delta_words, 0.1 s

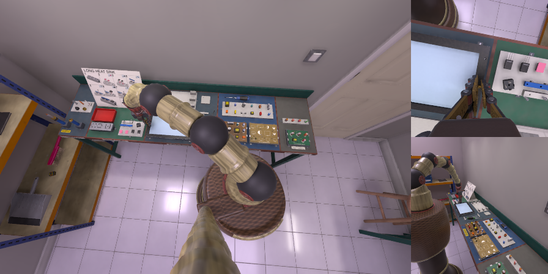R -406 1014 496, 0 100 0, -99 0 -15, 7. Base. Camera 1053, 1 93 36, 100 -1 0

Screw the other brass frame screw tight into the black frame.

R left 4 away 1 cw 29 close 7 B500500500
